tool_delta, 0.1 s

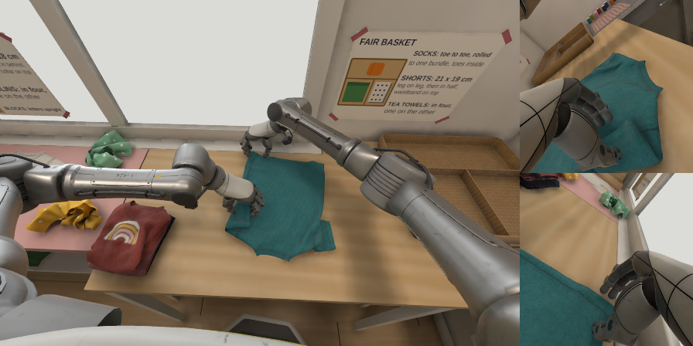R -13 619 576, -5 100 1, -97 -5 24, 43, tips 14 21 134, 25 80 135, 7 80 135, -11 81 131. L -49 610 332, 2 100 0, -100 2 1, 40, tips 14 -23 134, 24 -79 135, 7 -79 135, -11 -79 131. Base. Head 9 52. Camera 1495, 0 79 62, 100 0 0

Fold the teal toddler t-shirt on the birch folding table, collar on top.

R500501512500500500499t500500500i500499500r500500500 L501499514503499499501t500500500m500499500 B500500500
